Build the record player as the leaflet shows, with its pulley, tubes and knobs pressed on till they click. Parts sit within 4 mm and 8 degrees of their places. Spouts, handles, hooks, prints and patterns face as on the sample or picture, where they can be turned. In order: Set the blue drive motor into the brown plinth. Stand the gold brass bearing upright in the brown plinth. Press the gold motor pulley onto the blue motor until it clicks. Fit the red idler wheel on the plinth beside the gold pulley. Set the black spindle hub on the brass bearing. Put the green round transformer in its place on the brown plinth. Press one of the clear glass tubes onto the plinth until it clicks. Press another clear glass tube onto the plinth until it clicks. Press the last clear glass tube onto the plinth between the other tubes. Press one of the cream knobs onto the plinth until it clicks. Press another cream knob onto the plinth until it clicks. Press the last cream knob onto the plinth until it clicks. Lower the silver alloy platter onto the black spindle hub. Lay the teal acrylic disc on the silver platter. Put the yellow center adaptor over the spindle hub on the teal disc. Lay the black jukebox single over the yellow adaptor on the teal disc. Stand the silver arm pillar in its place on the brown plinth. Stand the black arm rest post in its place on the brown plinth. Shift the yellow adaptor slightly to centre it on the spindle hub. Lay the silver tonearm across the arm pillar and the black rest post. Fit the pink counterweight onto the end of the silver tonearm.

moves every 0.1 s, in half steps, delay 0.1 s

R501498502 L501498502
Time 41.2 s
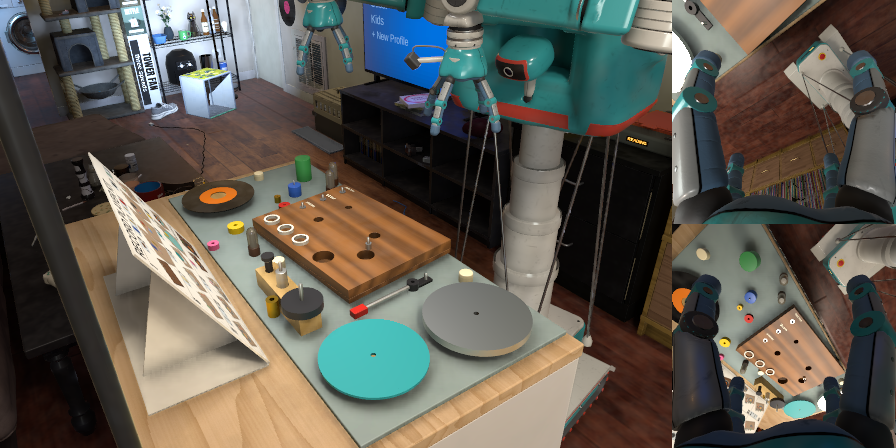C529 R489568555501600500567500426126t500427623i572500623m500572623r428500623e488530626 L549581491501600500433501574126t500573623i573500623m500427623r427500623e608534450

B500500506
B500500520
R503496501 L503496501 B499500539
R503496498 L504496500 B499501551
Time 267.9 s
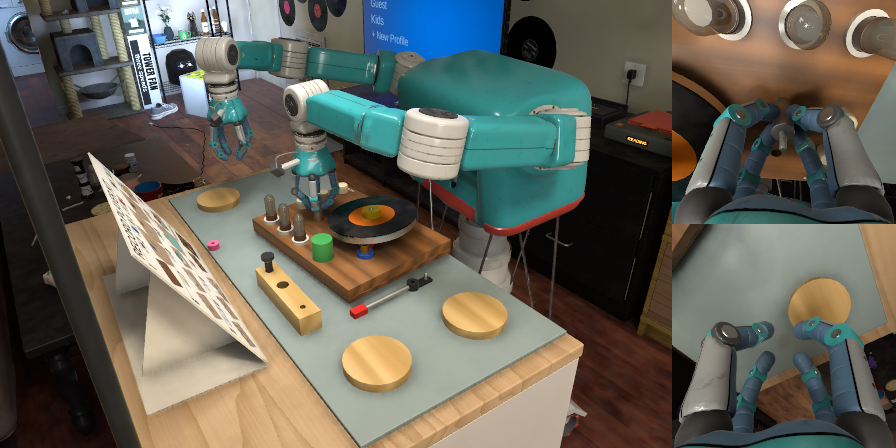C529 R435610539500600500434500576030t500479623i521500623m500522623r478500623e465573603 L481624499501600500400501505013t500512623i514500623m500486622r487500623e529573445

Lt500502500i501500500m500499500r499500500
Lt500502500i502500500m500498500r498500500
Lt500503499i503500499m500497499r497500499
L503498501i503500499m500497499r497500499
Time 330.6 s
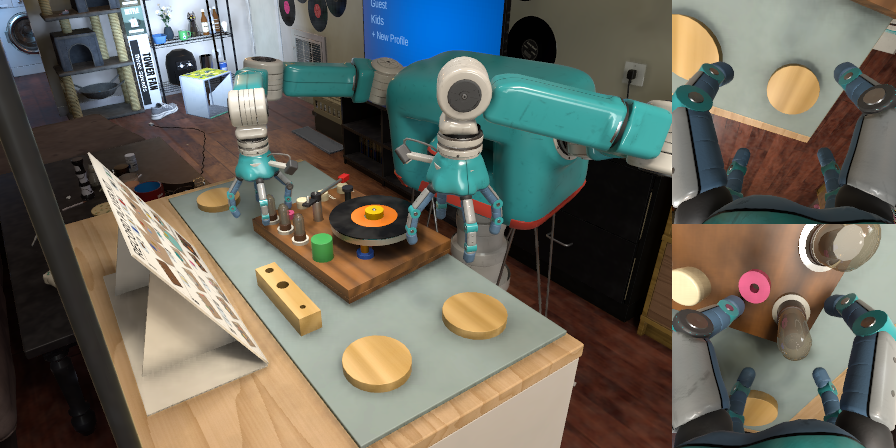C529 R452628505500600500403500478091t500448623i553500623m500552623r447500624e452578578 L534602427500600500488500599110t500562623i562500623m500438623r439500623e604568422

R503480501
R501476502
R500482500
hold
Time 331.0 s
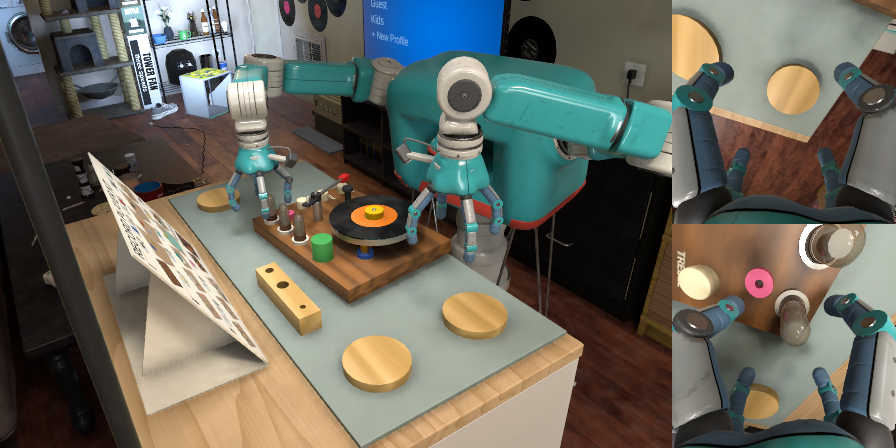C529 R452624505500600500402500478091t500448623i553500623m500552623r447500624e452576578 L534602427500600500488500599110t500562623i562500623m500438623r439500623e604568422

R503498501
hold
R502498499
R502498492
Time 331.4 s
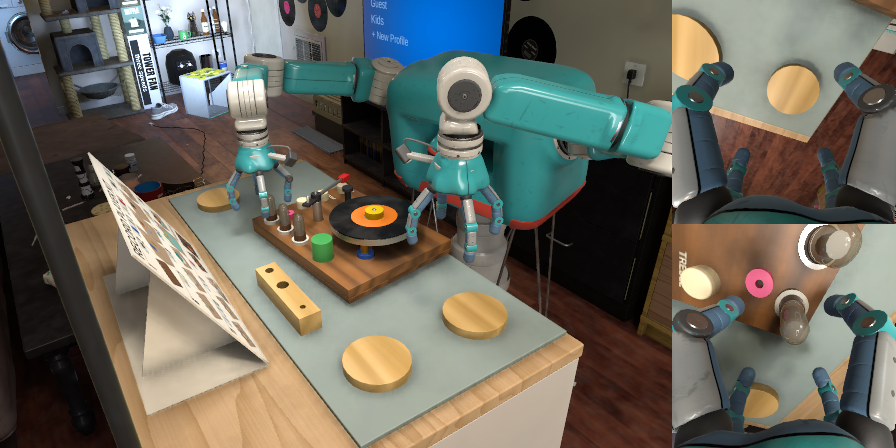C529 R453624505500600500403500478091t500448623i553500623m500552623r447500624e452576578 L534602427500600500488500599110t500562623i562500623m500438623r439500623e604568422

R503500480
R505500465
R509504456
R508512461
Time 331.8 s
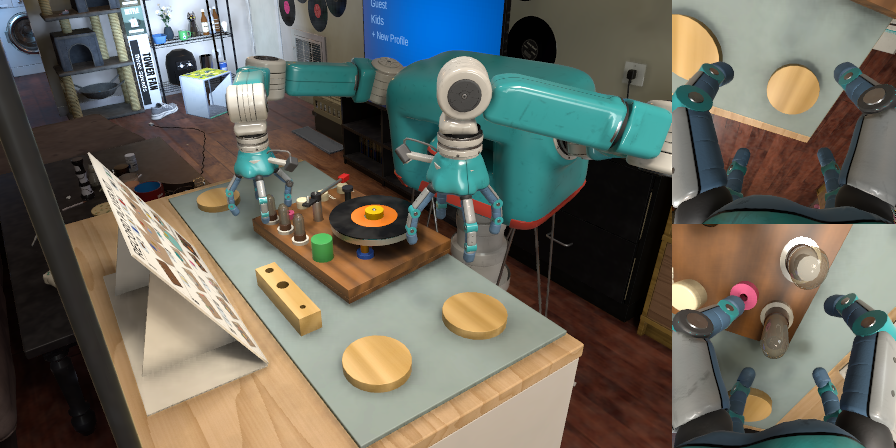C529 R453625499500600500403500478091t500448623i553500623m500552623r447500624e454577573 L534602427500600500488500599110t500562623i562500623m500438623r439500623e604568422

R504520475
R502520487
R501516497
hold
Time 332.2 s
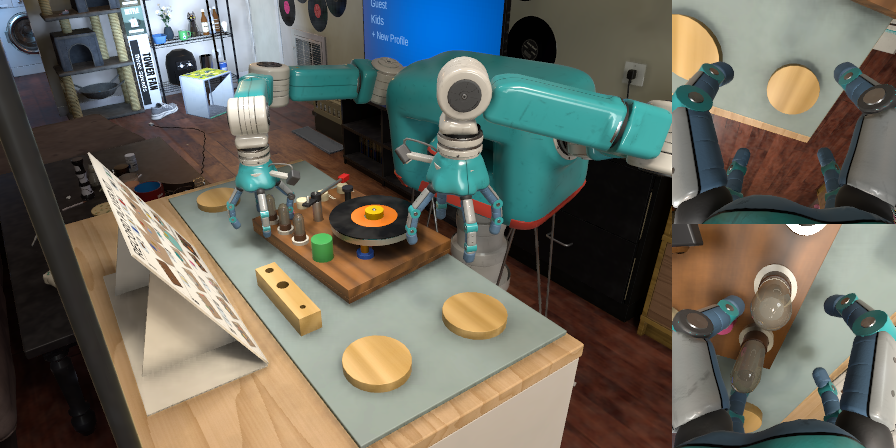C529 R454629494500600500403500478091t500448623i553500623m500552623r447500624e456579567 L534602427500600500488500599110t500562623i562500623m500438623r439500623e604568422

R501500502
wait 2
R500496504
R500496509
R501498513
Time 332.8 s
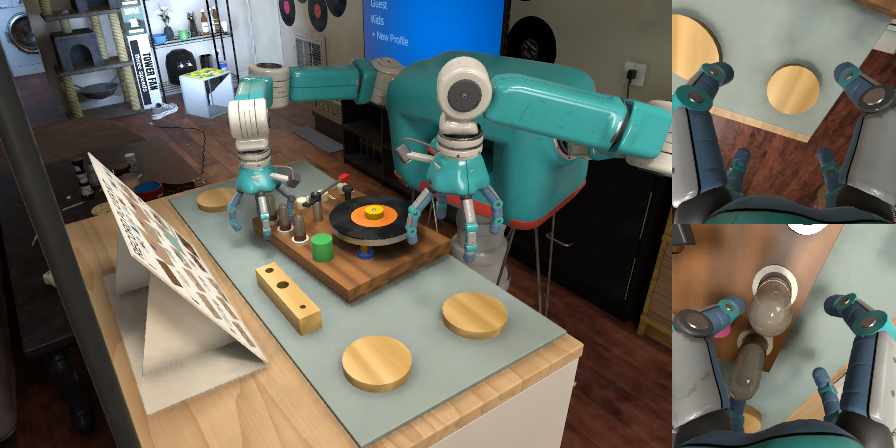C529 R454630495500600500403500478091t500448623i553500623m500552623r447500624e456580567 L534602427500600500488500599110t500562623i562500623m500438623r439500623e604568422

R499498514
R500496516t500499500
R499496519
R498496517
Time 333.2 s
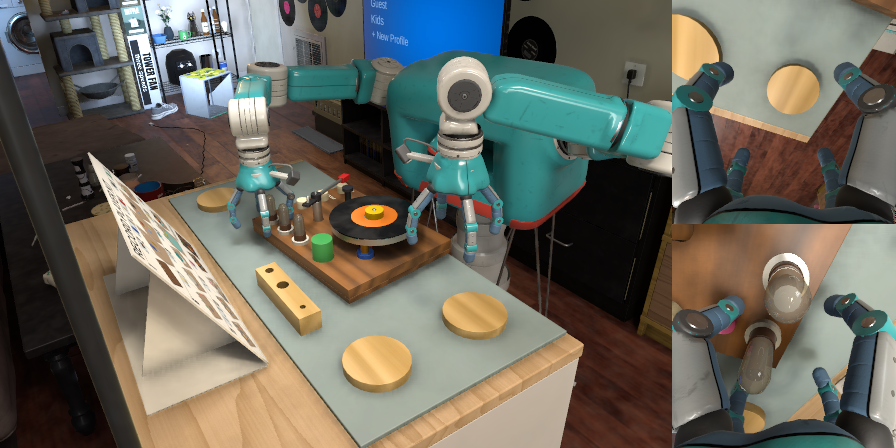C529 R454630497500600500403500478091t500448623i553500623m500552623r447500624e454580570 L534602427500600500488500599110t500562623i562500623m500438623r439500623e604568422

R499496514
hold
hold
hold
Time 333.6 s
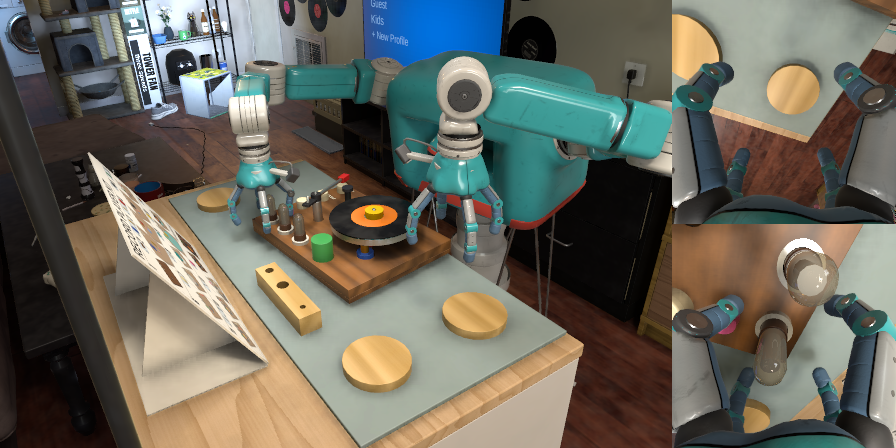C529 R453630500500600500403500478092t500447623i553500623m500552623r447500624e453580573 L534602427500600500488500599110t500562623i562500623m500438623r439500623e604568422

R501492502
R501484502
R500470500
R502456499t500504500i496500500m500497500r503500500
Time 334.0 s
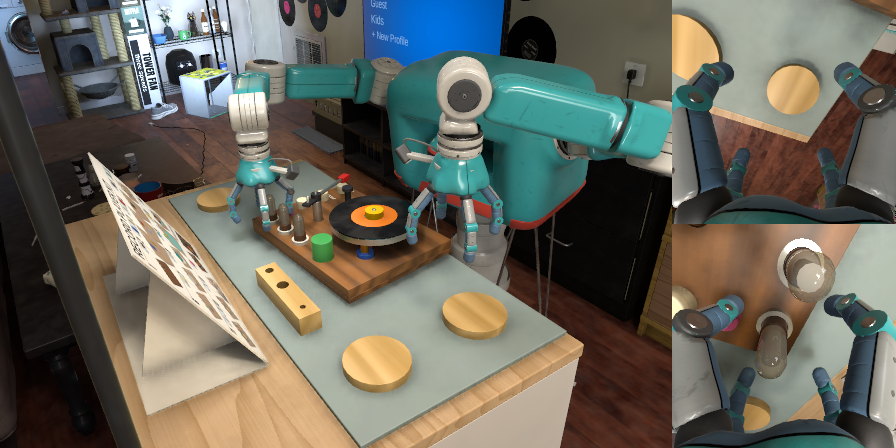C529 R453628500500600500403500478092t500447623i553500623m500552623r447500624e453579573 L534602427500600500488500599110t500562623i562500623m500438623r439500623e604568422

R503444501500498500500t500512500i488500500m500489500r511500500
R503436501m500489500
R504434500500498500500t500508500i488500500m500489500r511500500
R513438499t500506500i488500500m500488500r512500500
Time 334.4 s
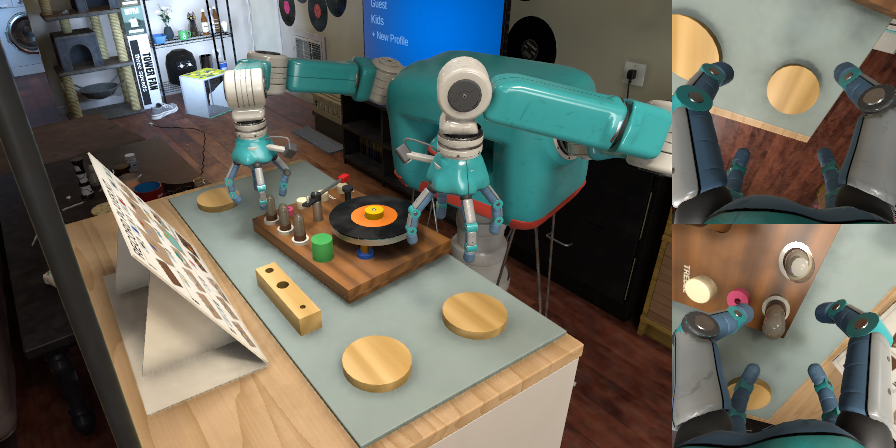C529 R453616500500600500403500477072t500458623i543500623m500543623r456500624e455574572 L534602427500600500488500599110t500562623i562500623m500438623r439500623e604568422

R527452499500498500500t500512500i488500500m500488500r512500500
R543466499t500512500i488500500m500487500r513500500
R557482500500498500500t500513500i487500500m500487500r513500500
R566492499500498500500t500504499i497500499m500497499r504500499
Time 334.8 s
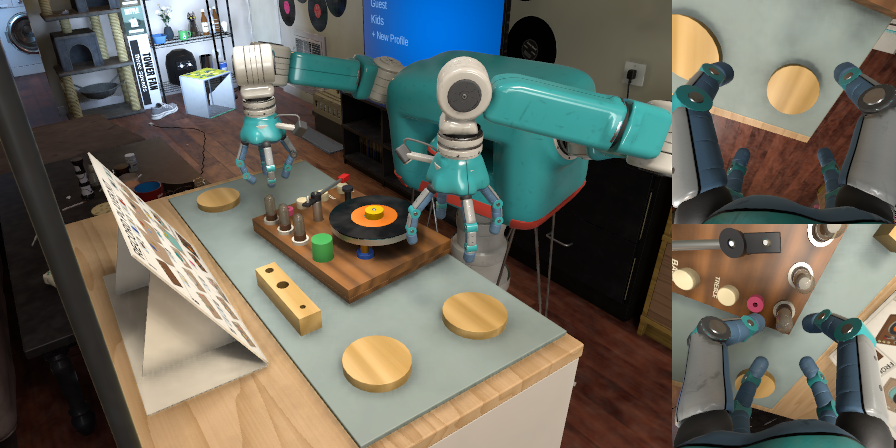C529 R462607499500600500403500475042t500472624i527500624m500527624r472500624e457568571 L534602427500600500488500599110t500562623i562500623m500438623r439500623e604568422

R568496498500498500500t500507498i491500497m500491497r509500497
R568498498500498500500t500504500i498500500m500497500r503500500
R559504499t500505499i493500498m500493498r507500498
R548510500500498500500t500501501i500500501m500499501r501500501
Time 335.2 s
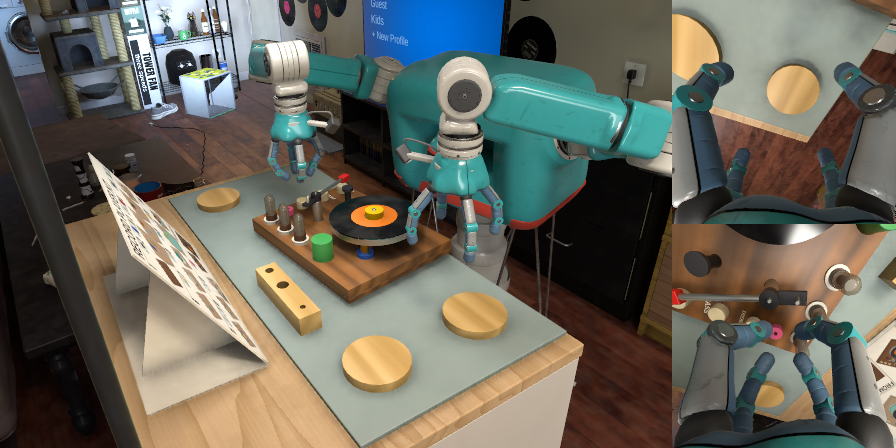C529 R475607499500600500403500474031t500478623i522500622m500522623r478500623e458567569 L534602427500600500488500599110t500562623i562500623m500438623r439500623e604568422

R534516499t500502499i497500499m500497499r503500499
R519520501t500506498i492500497m500492497r508500497
R507516501t500501500i499500500m500499500r501500500
R503510501t500504499i495500498m500495498r505500498
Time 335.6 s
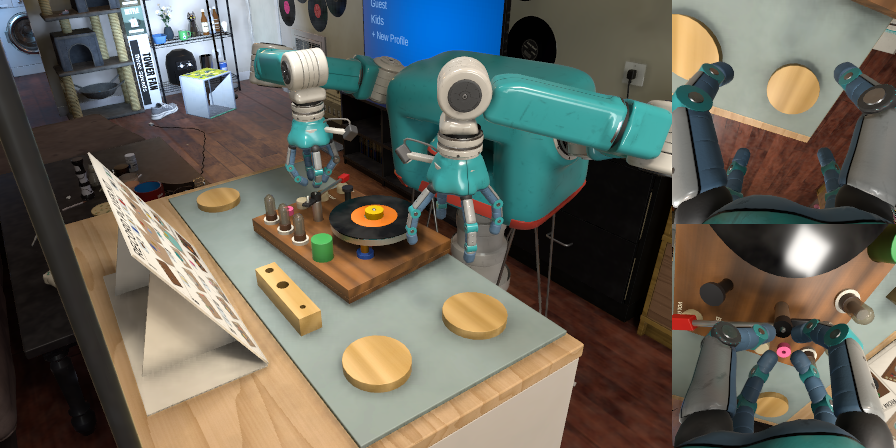C529 R481611499500600500404500473021t500482621i516500621m500516621r484500621e459569567 L534602427500600500488500599110t500562623i562500623m500438623r439500623e604568422

Rt500497501i505500502m500504502r495500502
R501500502t500498501i504500502m500504502r496500502
hold
Rt500499501
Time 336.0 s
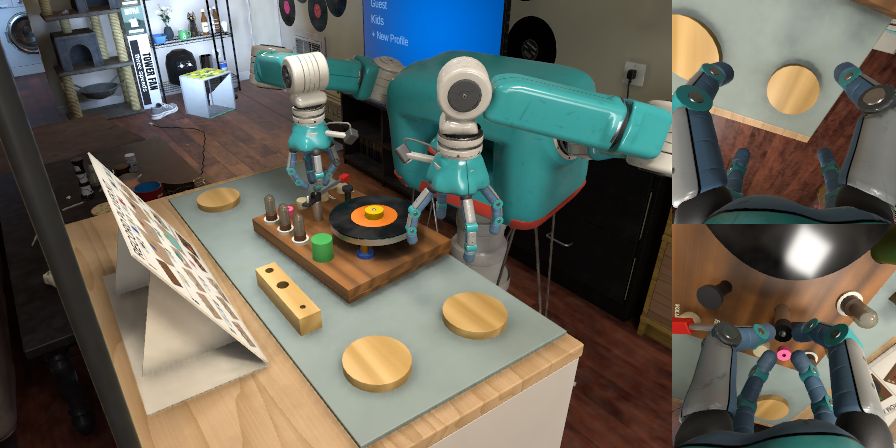C529 R481613499500600500404500473027t500480623i520500623m500520623r480500623e458570567 L534602427500600500488500599110t500562623i562500623m500438623r439500623e604568422

hold
R502502503498498501500e498496505
R502508503497498502500
R504512502495500503500
R504516502493500504500
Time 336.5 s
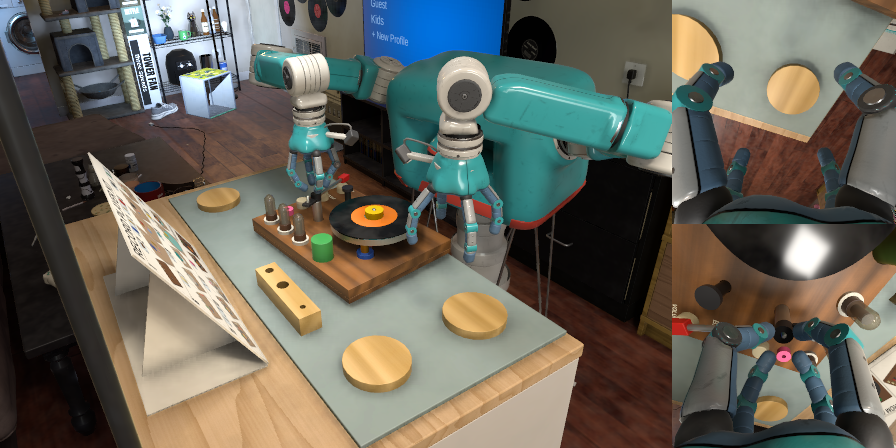C529 R481614499499600498404499472027t500479623i520500623m500520623r480500623e458570568 L534602427500600500488500599110t500562623i562500623m500438623r439500623e604568422

R501516502493500504500
R501514502495500503500
R501506502
hold
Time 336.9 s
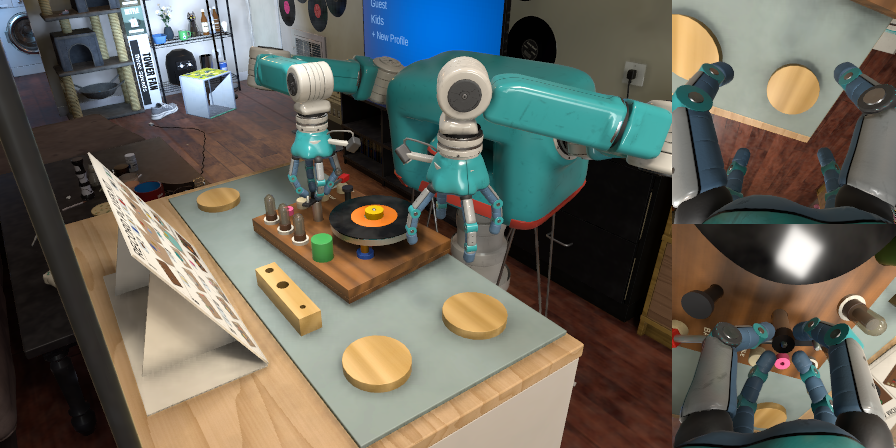C529 R481618499497600494404495473027t500479623i520500623m500520623r480500623e457571570 L534602427500600500488500599110t500562623i562500623m500438623r439500623e604568422

hold
Rt500505500i496500500m500496500r505500500
R501498502
Rt500505500i496500500m500495500r505500500
Rt500502500i496500500m500495500r505500500
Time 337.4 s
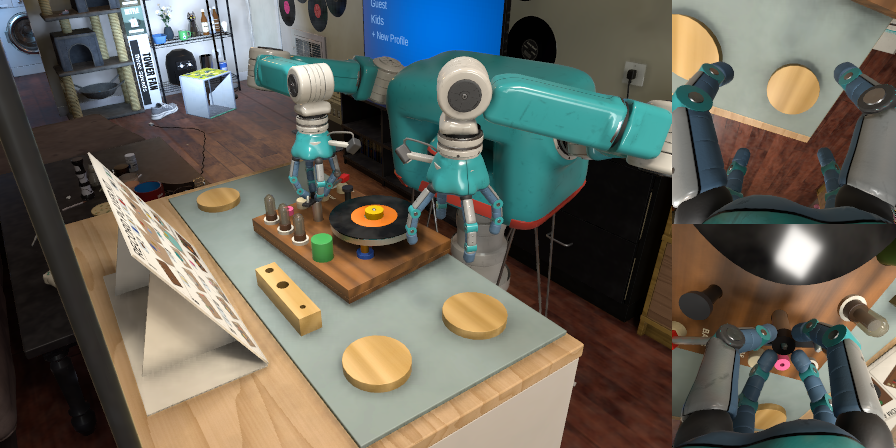C529 R481618499497600494404495472021t500483623i517500623m500517623r483500623e456571570 L534602427500600500488500599110t500562623i562500623m500438623r439500623e604568422

Rt500500499i498500500m500495500r501500500
Rt500505497i495500497m500495497r506500497
Rt500512494i485500492m500486492r516500491
Rt500518490i476500485m500477485r524500485
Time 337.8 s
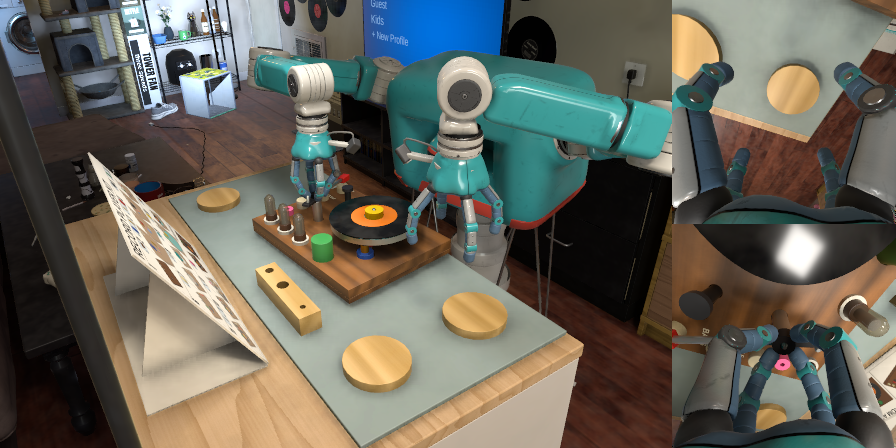C529 R481618499497600494404495473018t500484623i517500623m500516623r485500623e456571570 L534602427500600500488500599110t500562623i562500623m500438623r439500623e604568422

Rt500518490i474500484m500475483r524500484
Rt500516491i474500483m500474483r522500486
Ri474500484
Rt500514492m500475484
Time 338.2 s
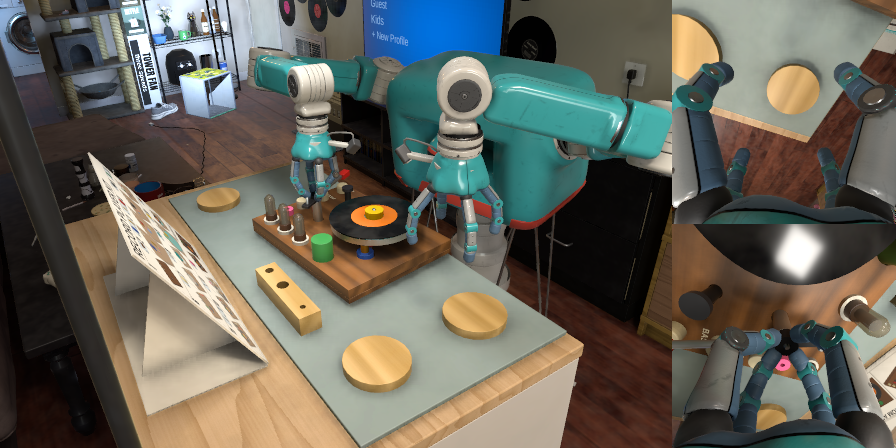C529 R481618499497600494404495473015t500487622i517500623m500516623r488500622e456571570 L534602427500600500488500599110t500562623i562500623m500438623r439500623e604568422

hold
R502498499503502498500t500509496i481500490m501481489r514500493
R502498499510502494500m501481489
R502498499514504492500i480501488m501480488
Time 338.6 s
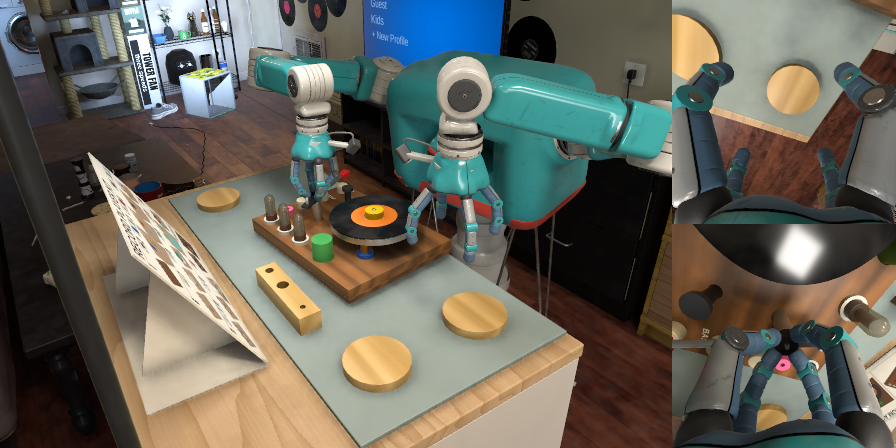C529 R481618499498600496404497473015t500487622i517500623m500515623r487500622e457572569 L534602427500600500488500599110t500562623i562500623m500438623r439500623e604568422

R502498499516508491500t500510495i480501489m501481489r514501492
R501496502512508493500i479501488m502480488r515501491
Rt500511494i479501488m502480488r515501491
Ri478501487m502479487r516501491
